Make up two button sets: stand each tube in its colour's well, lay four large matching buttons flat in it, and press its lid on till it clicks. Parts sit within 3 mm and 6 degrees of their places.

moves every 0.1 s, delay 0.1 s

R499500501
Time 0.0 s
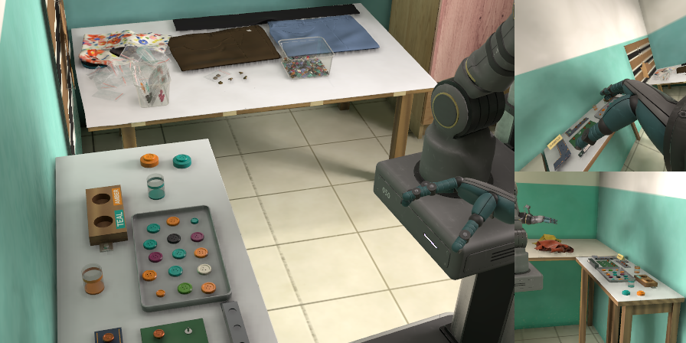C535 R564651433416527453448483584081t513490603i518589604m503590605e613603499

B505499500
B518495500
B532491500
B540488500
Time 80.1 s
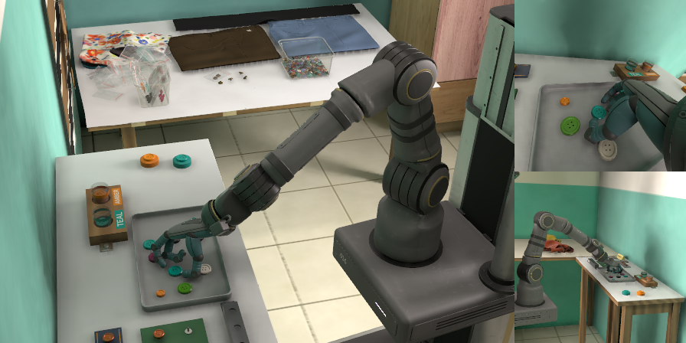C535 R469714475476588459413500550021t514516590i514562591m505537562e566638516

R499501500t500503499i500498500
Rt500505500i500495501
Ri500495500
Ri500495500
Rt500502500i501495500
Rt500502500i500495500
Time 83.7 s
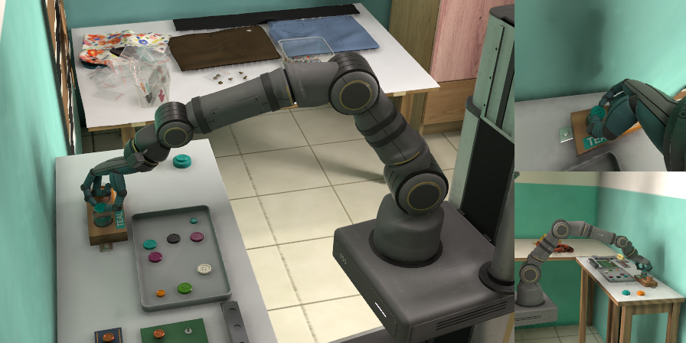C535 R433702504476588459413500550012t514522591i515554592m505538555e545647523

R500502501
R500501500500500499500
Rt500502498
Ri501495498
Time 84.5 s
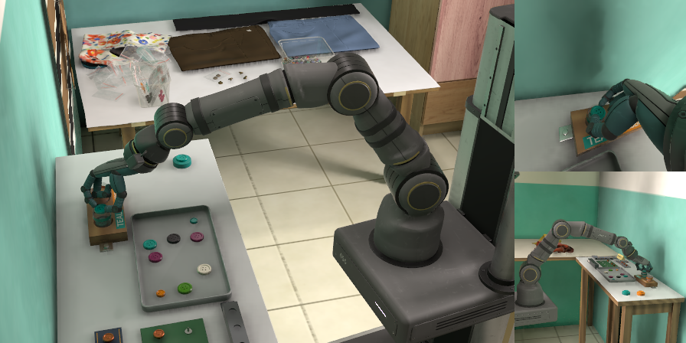C535 R434703504477588459413500550012t515522591i515554592m505538555e545647523

R500498500t500498500i500502500
R503495499t500497500i500503500
R511492495500502501500t499494500i499507500m500500502
R522492489501504502500i499507500m500499504
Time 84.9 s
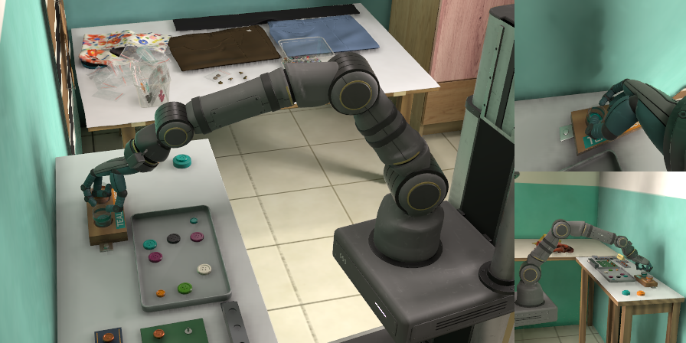C535 R435701503477588459414500550017t515519591i515558592m505537556e546646522

R535497482502505503500i499505499m500499504
R543505477502506503500m500499504
R546515476502507503500m500500503
R541520479501506503500t500501500
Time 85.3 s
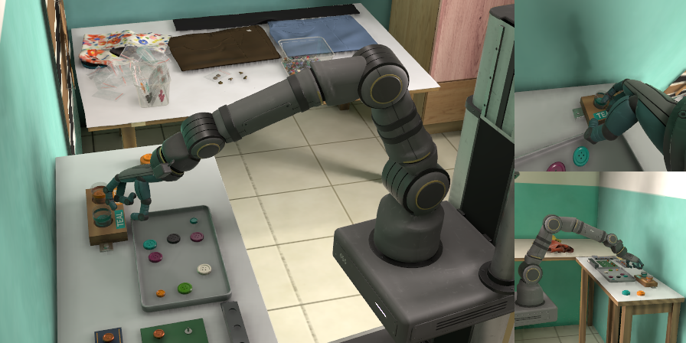C535 R451704495469588464418495557022t514515591i514563591m505536561e559640518

R533519484501505503500
R522513489
R511507494
R503502498500501500500
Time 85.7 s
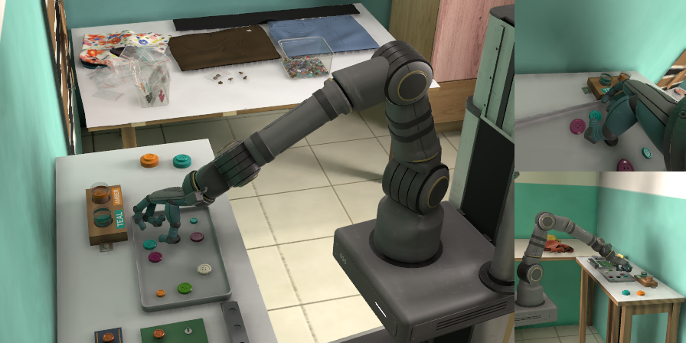C535 R459708491466588466420492560021t514516591i514563591m505537562e565638517

hold
hold
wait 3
R500500500
hold
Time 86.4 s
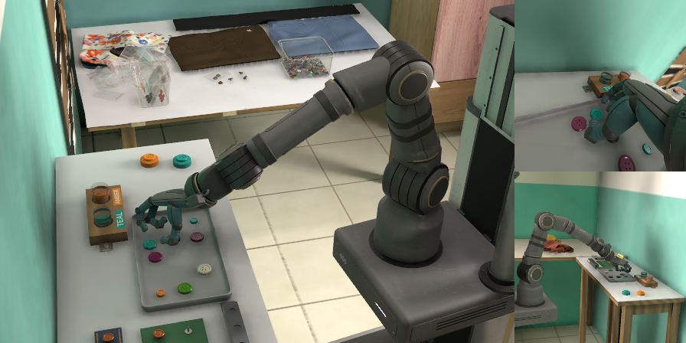C535 R459708491466588466421492560021t514516591i514563591m505537562e565638517

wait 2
R494507503
R489513505
R490516505
R495514503
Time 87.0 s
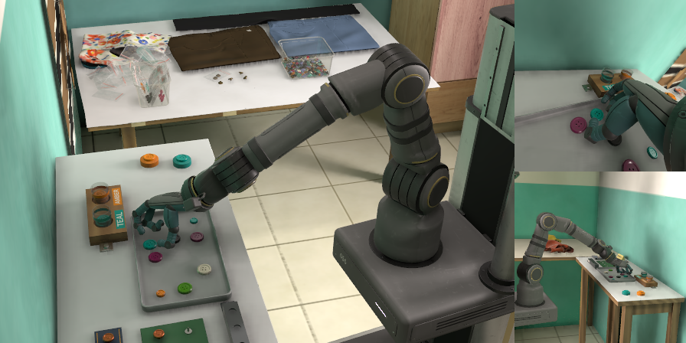C535 R456712492466588466421492561021t514516591i514563591m505537562e562640515

hold
R499504501
hold
R499501500
Rt499500500
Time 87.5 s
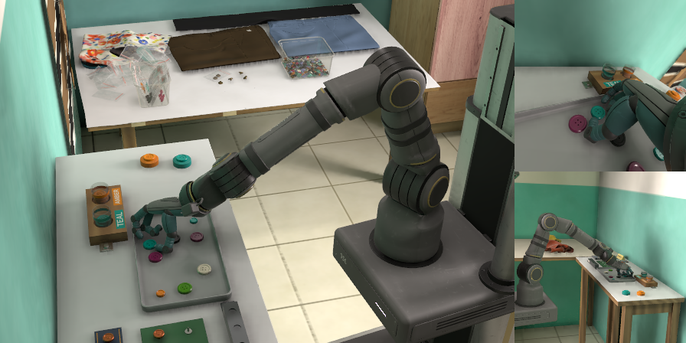C535 R456714493466588466421492561021t515516591i514563591m505537562e561640514

R499501500500500499500t499502500i500497501
Rt499505500i500495500
R499501500499500498500
R499501500498500497500t500504500i501495500
R498502501497500496500t500503500i501495500
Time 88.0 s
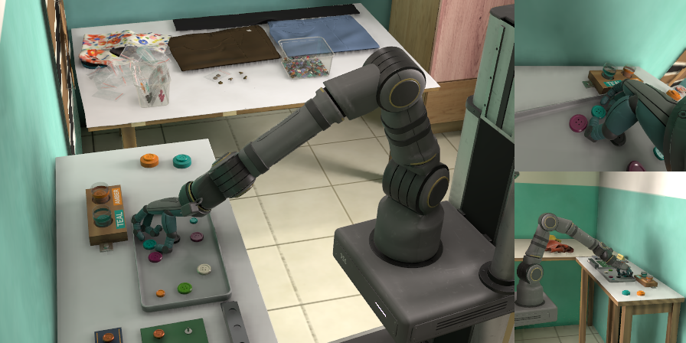C535 R456714492467588465421494561016t514519590i514558591m505537562e561640514

R499501501497500496500i501495500
R499501500498500497500t500503500i501495500
R499501500i499500500
R499500500t500501499i500498499
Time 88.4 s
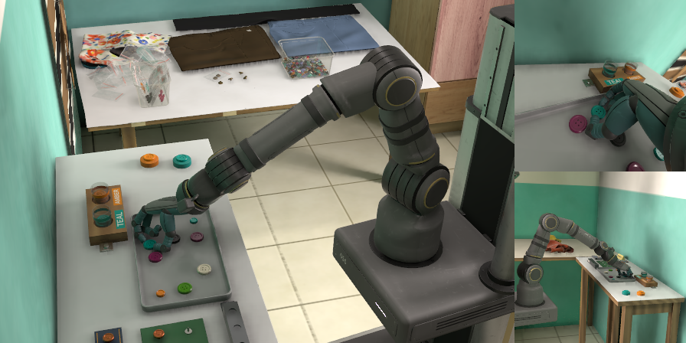C535 R456714492471588462421500561012t515521591i515554592m505537562e560640516

R499498500t500503499i500497498m500500498
R499493501t500502499m500500497
R497483502t500504498i501495498
R491475505t500502499i501496499m500500497
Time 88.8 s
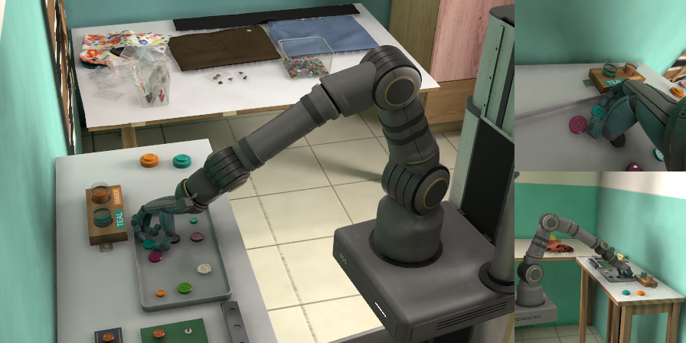C535 R456712493471588462421500561011t515522591i515554592m505537559e560640516

R479470511
R468470517m500500498
R459477522
R456485523i500495498m500500498
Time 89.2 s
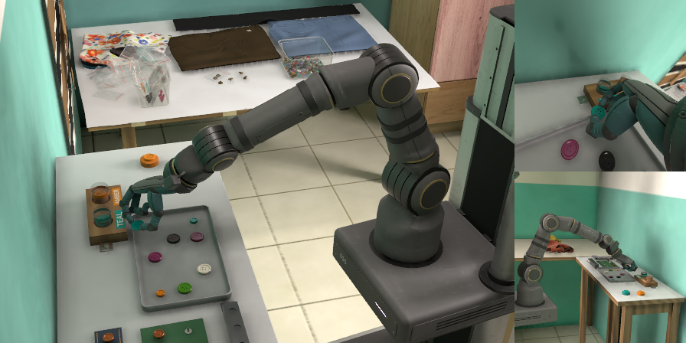C535 R446701498471588463421500561011t515522591i515554592m505537557e555641518

R461494521t499503498
R470499516t499504498i501494498m500500498
R483501510i501493497m500501498
Ri501494497
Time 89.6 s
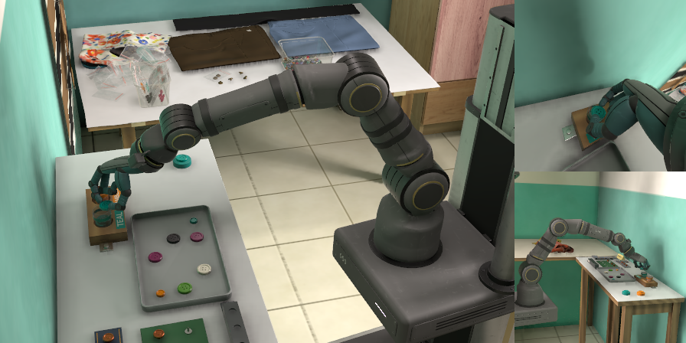C535 R434700504472588462420500561011t514522591i515554592m505537555e546646519

Rt500501499i501496498
Rm500500501
hold
hold
